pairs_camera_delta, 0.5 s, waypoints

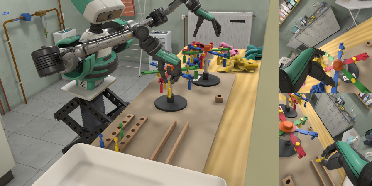R 114 -50 1039, 5 90 44, 100 -8 6, 7, tips 15 35 124, 24 56 125, 6 57 125, -10 41 62, -22 40 56. L 348 -305 1412, 7 90 44, -97 -5 25, 96, tips 15 12 123, 21 -106 124, 4 -106 125, -13 -107 122, -28 -104 102. Base. Camera 640, -7 -89 -44

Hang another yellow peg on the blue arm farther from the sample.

R: position x=+39 y=-45 z=+78 rotation rx=-1.0 ry=-10.6 rz=-4.8 grip=-7 thumb thumb_x=+0 thumb_y=+5 thumb_z=-1 index index_x=-1 index_y=-2 index_z=-1 middle middle_x=+0 middle_y=-3 middle_z=-1 ring ring_x=+0 ring_y=+0 ring_z=+0 little little_x=+0 little_y=+0 little_z=+0 | L: position x=+0 y=+0 z=+0 | base forward=+0 left=+0 turn_left=+0.0
